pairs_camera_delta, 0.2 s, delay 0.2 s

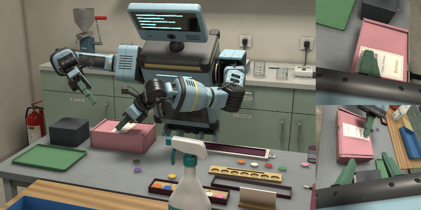R -270 -30 1631, 52 71 -48, -23 -42 -88, 60. L -145 81 1544, -66 63 42, 29 -29 91, 0. Base. Camera 1514, -1 -95 -31

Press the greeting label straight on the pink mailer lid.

R: position x=-1 y=+1 z=-1 rotation rx=+0.1 ry=+0.0 rz=+0.0 | L: position x=+2 y=-16 z=+1 rotation rx=+0.1 ry=+0.3 rz=-0.8 grip=+1 | base forward=+0 left=+0 turn_left=+0.0
